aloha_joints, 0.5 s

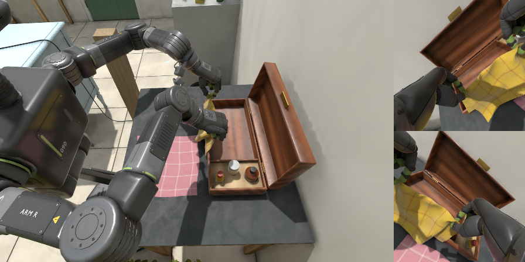R joints 107 18 -92 94 -117 76 -105, 560 18 132, 5 3 -100, 99 10 5, 0, tips 24 38 125, 21 53 124, 6 44 74, -10 40 66, -22 39 60. L joints 91 51 -71 106 62 -77 49, 558 207 131, 4 -4 -100, -99 10 -5, 0, tips 20 -39 124, 21 -54 125, 6 -44 75, -10 -40 66, -21 -39 60. Torso joints 231. Base. Camera 518 -359 670, -2 59 -81, 100 -1 -4
[1.580, 0.888, -1.245, 1.853, 1.087, -1.342, 0.860, 0.00, 0.020, -0.039, 0.124, 0.021, -0.054, 0.125, 0.006, -0.044, 0.075, -0.010, -0.040, 0.066, -0.021, -0.039, 0.060, 1.862, 0.310, -1.612, 1.633, -2.049, 1.328, -1.833, 0.00, 0.024, 0.038, 0.125, 0.021, 0.053, 0.124, 0.006, 0.044, 0.074, -0.010, 0.040, 0.066, -0.022, 0.039, 0.060, 0.231, 0.000, 0.000, 0.000]

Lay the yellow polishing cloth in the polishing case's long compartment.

[1.510, 0.815, -1.307, 1.676, 0.943, -1.140, 0.820, 0.00, 0.020, -0.041, 0.124, 0.021, -0.052, 0.124, 0.006, -0.044, 0.075, -0.010, -0.040, 0.066, -0.021, -0.039, 0.059, 1.773, 0.266, -1.674, 1.456, -2.194, 1.166, -1.883, 0.00, 0.024, 0.040, 0.125, 0.021, 0.052, 0.124, 0.007, 0.044, 0.074, -0.010, 0.040, 0.066, -0.021, 0.039, 0.060, 0.229, 0.000, 0.000, 0.000]
